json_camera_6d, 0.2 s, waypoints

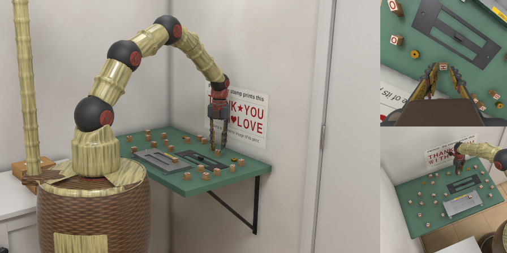R 124 76 2148, -2 96 27, -94 -11 32, 34. Camera 723, 1 -96 -28
{"arm": {"position": [0.124, 0.076, 2.148], "rotation": [-0.340, 0.252, -0.906, -0.940, -0.107, 0.323], "gripper": 0.034}}

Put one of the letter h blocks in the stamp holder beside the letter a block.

{"arm": {"position": [0.124, 0.078, 2.148], "rotation": [-0.340, 0.253, -0.906, -0.940, -0.101, 0.325], "gripper": 0.034}}
